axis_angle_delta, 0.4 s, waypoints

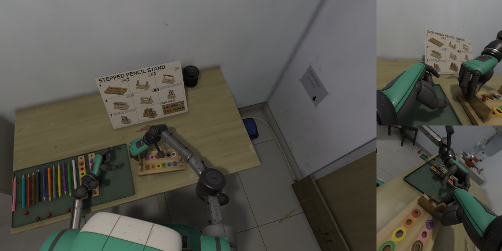R 483 119 803, -8 6 -99, -36 93 9, 2, tips 16 37 125, 21 55 127, 7 53 125, -13 50 122, -27 49 109. L 475 225 825, 48 -69 -55, -87 -32 -37, 42, tips 15 -7 124, 15 -86 125, 6 -43 74, -10 -40 66, -21 -39 60. Base. Camera 116 -125 1937, 44 1 -90, 5 -100 1

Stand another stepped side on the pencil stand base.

right position: -0.4 -0.1 1.3; rotation: 0.21 -0.98 -0.04 5.9; gripper: 0.0; thumb: 0.6 4.7 -2.9; index: -0.3 -3.0 -1.6; middle: -0.2 -1.1 -0.6; ring: 0.2 -0.7 -0.4; little: 0.0 0.0 0.0
left position: -0.1 -0.1 0.1; rotation: 0.77 -0.64 -0.02 0.1; gripper: 4.2; thumb: 0.0 0.0 0.0; index: 0.0 0.0 0.0; middle: 0.0 0.0 0.0; ring: 0.0 0.0 0.0; little: -0.1 0.0 -0.1
base: 0.0 0.0 0.0
